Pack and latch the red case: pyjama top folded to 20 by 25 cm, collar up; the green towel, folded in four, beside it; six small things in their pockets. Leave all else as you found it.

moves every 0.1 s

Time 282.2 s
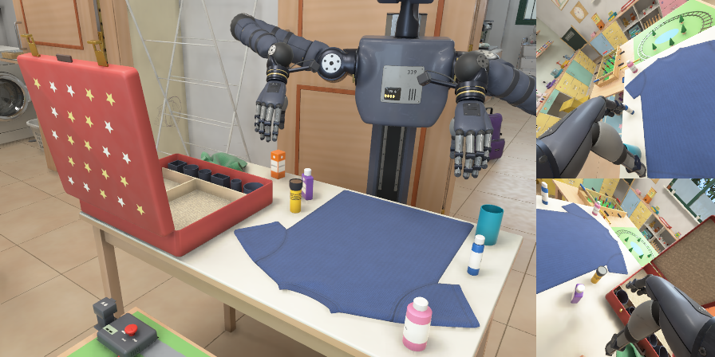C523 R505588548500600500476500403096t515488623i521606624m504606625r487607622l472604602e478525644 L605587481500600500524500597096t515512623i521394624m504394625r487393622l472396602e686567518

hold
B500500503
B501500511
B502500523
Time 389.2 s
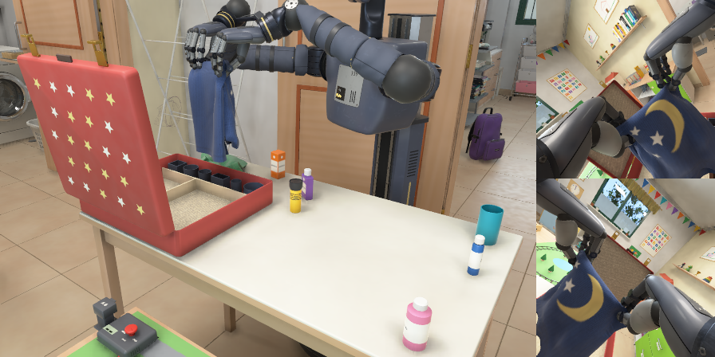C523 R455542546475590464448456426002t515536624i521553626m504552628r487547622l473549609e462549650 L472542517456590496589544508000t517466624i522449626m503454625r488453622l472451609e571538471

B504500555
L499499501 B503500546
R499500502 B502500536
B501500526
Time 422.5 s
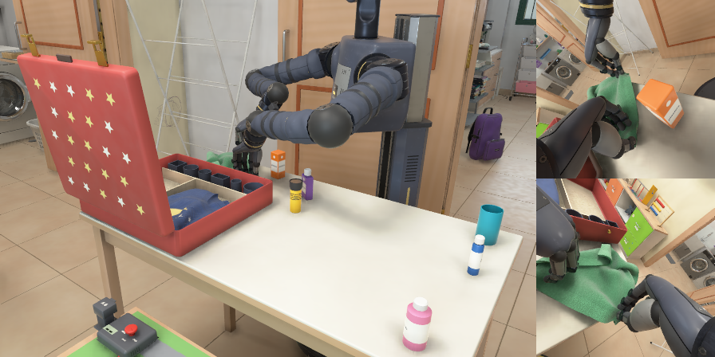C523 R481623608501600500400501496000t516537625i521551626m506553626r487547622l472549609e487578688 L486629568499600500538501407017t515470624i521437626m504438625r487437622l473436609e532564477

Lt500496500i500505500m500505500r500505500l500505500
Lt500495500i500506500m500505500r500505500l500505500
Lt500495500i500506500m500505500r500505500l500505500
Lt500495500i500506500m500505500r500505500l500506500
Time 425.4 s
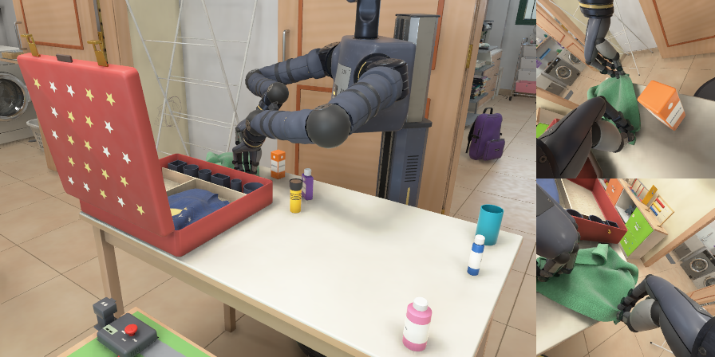C523 R481623608500600500400501496000t516537625i521551626m506553626r487547622l472549609e487578688 L486629569499600500538500407000t515462625i521448626m507448626r487453621l472451610e531565478

R497494500500499500500e498493502 L498495500
R494487501500498501500e498489502 L496486499500499499500
R491481501500497501500e498486504 L494476499500498499500
R490477500499497501500e498485505 L493470499500497500500
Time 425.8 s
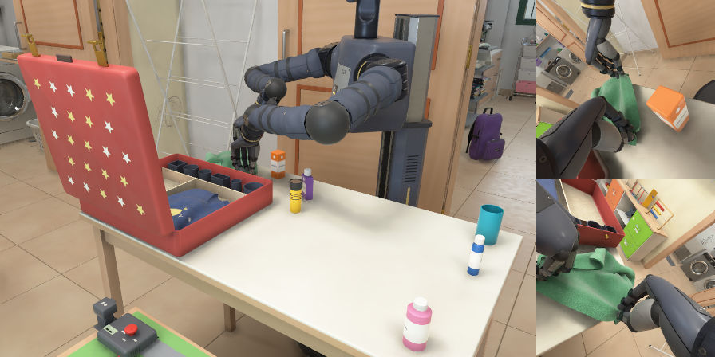C523 R479618608500600500400500494000t516537625i521551626m506553626r487547622l472549609e487574689 L484624569501600500539500408000t515462625i521448626m507448626r487453621l472451610e531562478

R489474500499496501500 L492468499501497501500
R489474500500496502500 L490468499501496501500
R488474500500496502500 L489469499501495500500
R488474500500496502500 L488469500502495500500
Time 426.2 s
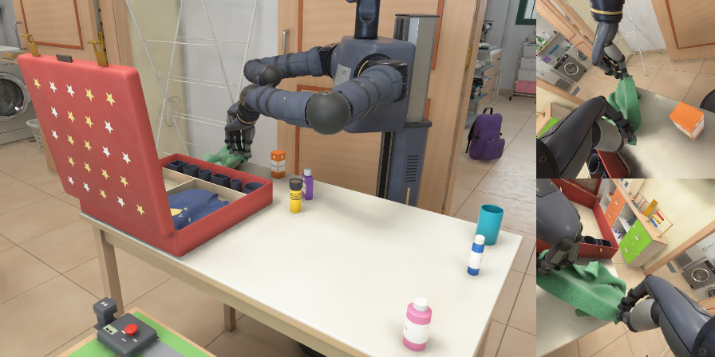C523 R474607608497600499401497488000t516537625i521551626m506553626r487547622l472549609e486567691 L480610568500600501544501410000t515462625i521448626m507447626r487453621l472451610e531556477

R488473500500496502500 L488469500502496501500
R488472499500495502500e500491502 L488469499501496501500e498485501
R489472498499495502500e500482504 L489469498501495501500e498484501
R490472498499496502500 L490469497501495500500e500486500
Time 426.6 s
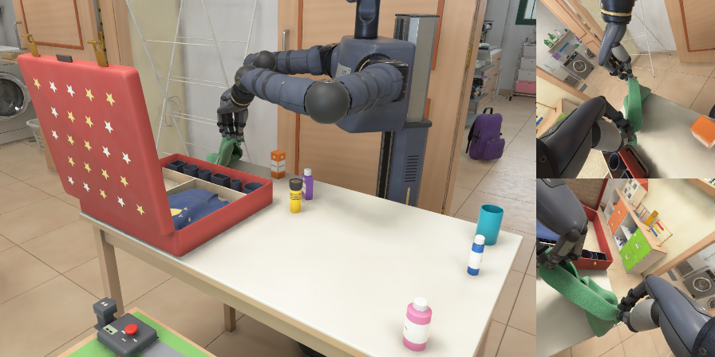C523 R468595608495600499402494481000t516537625i521551626m506553626r487547622l472549609e486561693 L475596568498600504550504414000t515462625i521448626m507447626r487453621l472451610e530550478

R490470498499496503500 L490469496502495501500e501488500
R491470497499496504500 L491469496502496501500e502488499
R491470496499496504500 L491469495502496501500
R491469495499496504500 L491468495502496502500
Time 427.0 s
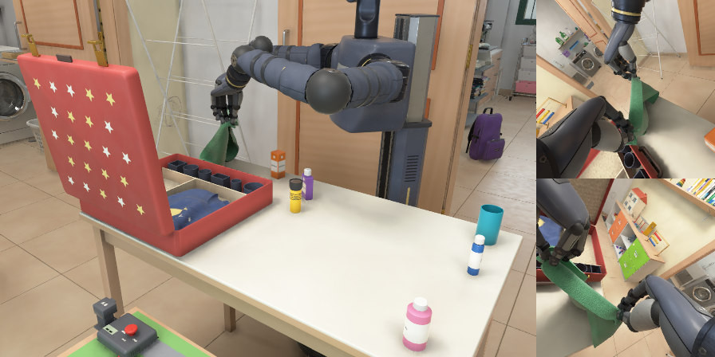C523 R464582606490599497404489476000t516537625i521551626m506553626r487547622l472549609e485554693 L471583566496600507556507417000t515462625i521448626m507447626r487453621l472451610e530545478

R492469495499496504500 L492469495502496502500
R492469495499496504500 L492469494502496501500
R492469496499496504500 L493469494501496501500
R493468496499497504500 L493469495501496502500
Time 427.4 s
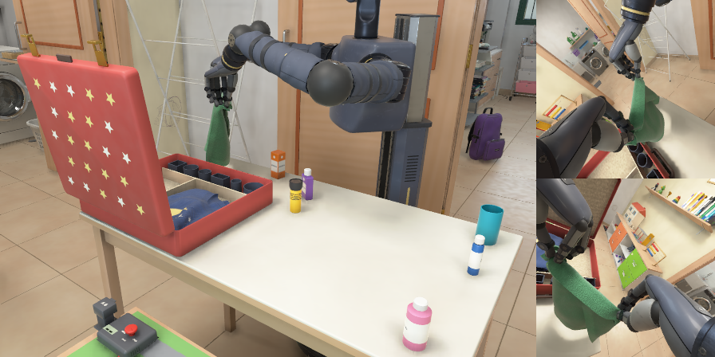C523 R460569604484599495406483470000t516537625i521551626m506553626r487547622l472549609e485548692 L467569564494599509561511421000t515462625i521448626m507447626r487453621l472451610e531541478

R494468497499497504500 L494468496502496502500e501487502
R495468497499496504500 L495468496502496501500e501487502
R496468497498496503500 L496468496502497502500e502486502
R496467497498497504500 L496468497502497502500
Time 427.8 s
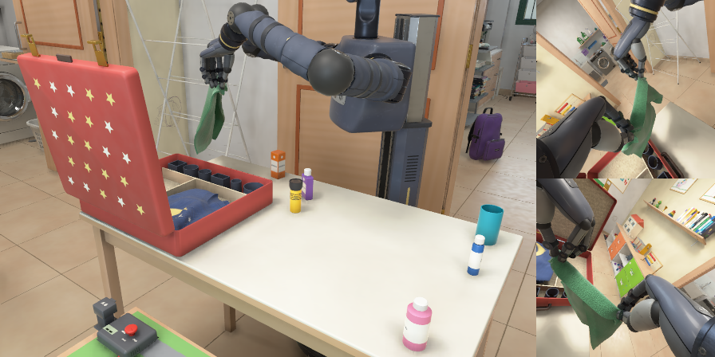C523 R458555603479597492409478466000t516537625i521551626m506553626r487547622l472549609e485542691 L465555562491599511564515425000t515462625i521448626m507447626r487453621l472451610e531535479

R496467497498497504500 L496468497502497502500
R497468498498497504500e502485498 L496467497502497502500
R497467498498497504500e503484500 L496467497502497502500
R497467499499497504500 L498468498503497502500
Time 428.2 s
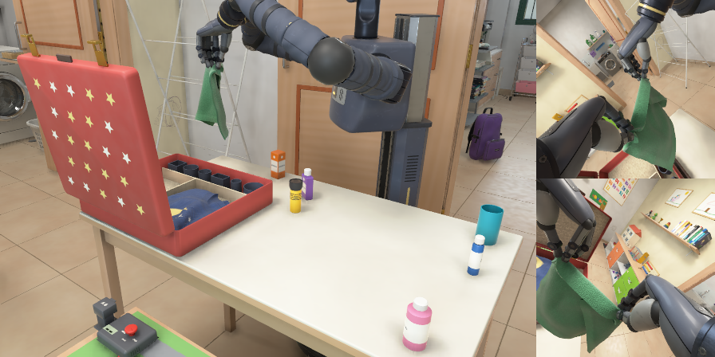C523 R456540601474596488412471462000t516538625i521552626m506553626r487547622l472549609e486536690 L463541561487598514567519428000t515462625i521448626m507447626r487453621l472451610e531530481

R498468499499497504500 L498468498503497502500
R499469498498497504500 L498468498502497502500
R500475499 L499475499501498502500
R500484500499498502500 L500484499501498502500
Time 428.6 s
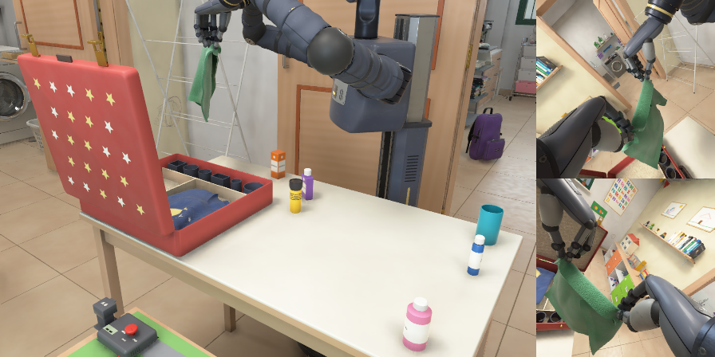C523 R455527601470594485415467460000t516538624i521552626m506553626r487547622l472549609e486531688 L462528560484597516569523432000t515462625i521448626m507447626r487453621l472451610e531526483

R500492500 L500492500
Le502496500
hold
hold
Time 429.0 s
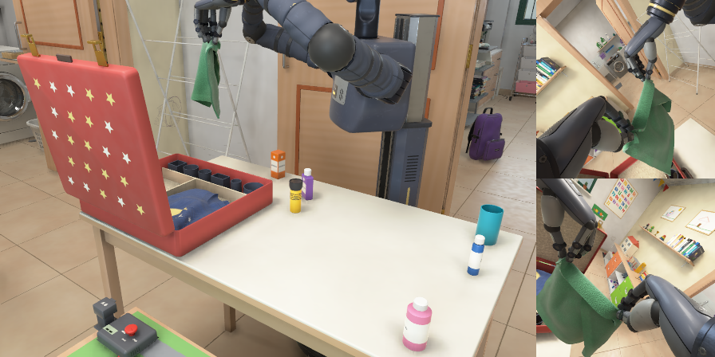C523 R455525600469594485416465459000t516538624i521552626m506553626r487547622l472549609e486530688 L462526560483597517570524433000t515462625i521448626m507447626r487453621l472451610e532524483

hold
hold
hold
hold
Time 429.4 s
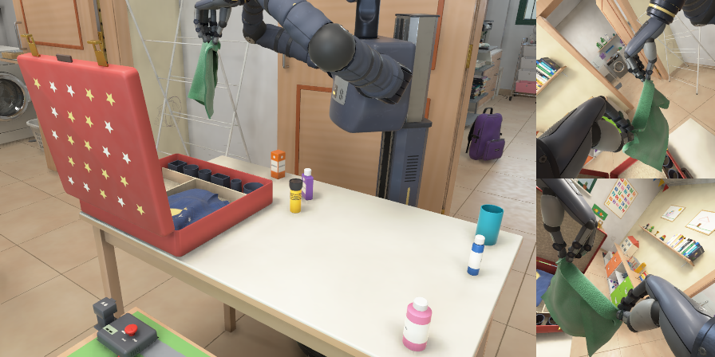C523 R455525600469594485416465459000t516538624i521552626m506553626r487547622l472549609e486530688 L462526560483597517570524433000t515462625i521448626m507447626r487453621l472451610e532524483

hold
hold
B500500505
B500500513
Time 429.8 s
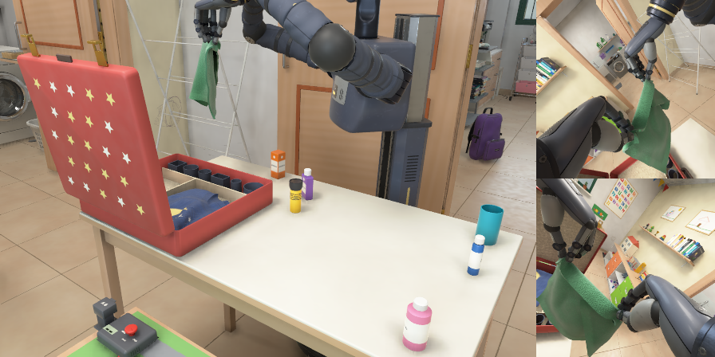C523 R455526600469594484416465458000t516538624i521552626m506553626r487547622l472549609e486530687 L462526560483597517570524433000t515462625i521448626m507447626r487453621l472451610e532524482

B500500524
L501500498 B500500534
R500500498 B500500543
L501500498 B500500551
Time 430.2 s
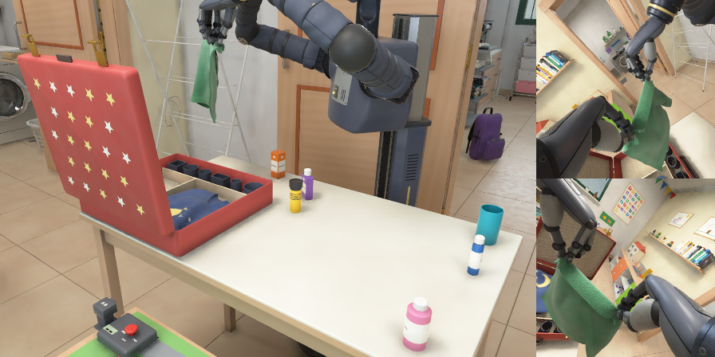C523 R456526588471594481420465451000t516538624i521552626m506553626r487547622l472549609e478530678 L467526548481597515576524440000t514462625i521448626m507447626r487453621l472451610e544525478

R501499499 B500500558
R501499499 B500500564
Rt504539479 B500500569
L501499499 B500500574
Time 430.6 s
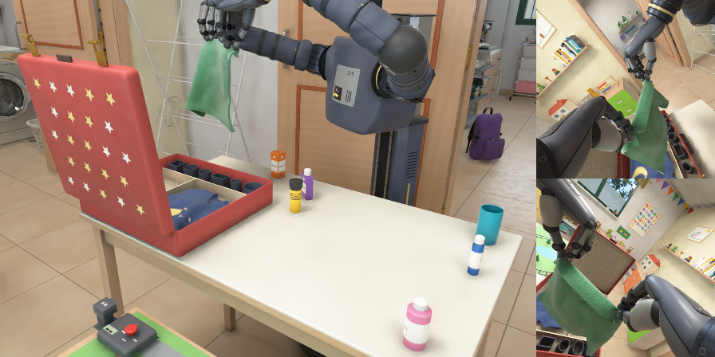C523 R461525563475594476431465437000t517538624i521552626m506553626r487547622l472549609e466530656 L479526526479597511586524455000t514461625i521448626m507447626r487453621l472451610e568525472

B500500578
B500500580
R501500500 L501500500 B500500581
B500500581
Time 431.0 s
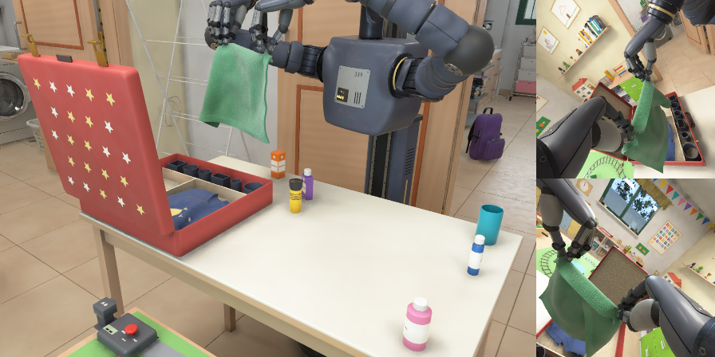C523 R474526534481594471448465422000t517538624i521552626m506553626r487547622l472549609e457530626 L501526503477597506594524477000t514461625i521448626m507447626r487453621l472451610e600525472

B500500580
B500500577
B500500573
B500500568
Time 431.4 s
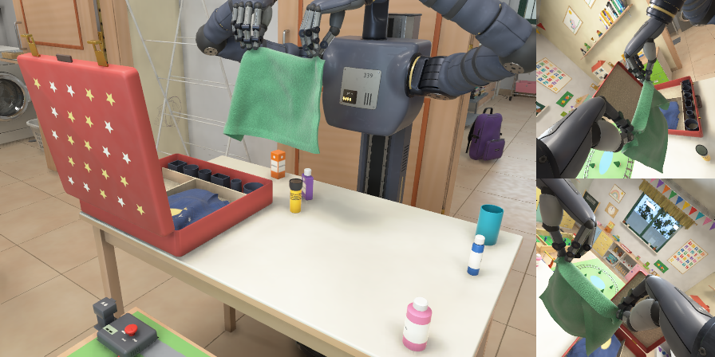C523 R493526510488594467468465412000t517538624i521552626m506553626r487547622l472549609e456530595 L527526486476597500597524500000t514461625i521448626m507447626r487453621l472451610e631525478

B500500562
B500500555
L499500501 B500500548
B500500539
